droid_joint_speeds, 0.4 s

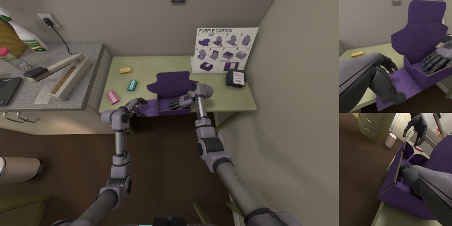R joints 39 -8 58 30 -93 -81, 582 -103 774, -2 -3 -100, 3 100 -3, 30, tips 55 104 74, 30 143 97, 5 154 101, -20 145 98, -44 123 85. L joints 9 1 109 29 -72 11, 544 161 855, 8 -54 -84, -99 2 -11, 65, tips 15 -7 124, 24 -87 125, 5 -87 125, -14 -87 122, -36 -87 109. Torso joints 421. Base. Head 0 66. Camera 220 0 1511, 41 0 -91, 0 -100 0

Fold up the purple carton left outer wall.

[0.00, 0.00, 0.00, 0.00, 0.00, 0.00, 0.70, 0.000, 0.000, 0.000, 0.000, 0.000, 0.000, 0.000, -0.002, 0.002, 0.000, 0.000, 0.000, 0.000, 0.000, 0.000, -0.40, 0.01, 0.31, -0.01, 0.17, -0.73, 0.32, 0.000, 0.000, 0.000, 0.000, 0.000, 0.000, 0.000, 0.000, 0.000, 0.000, 0.000, 0.000, 0.000, 0.000, 0.000, 0.000, 0.000, 0.000, 0.000, 0.00, 0.00]
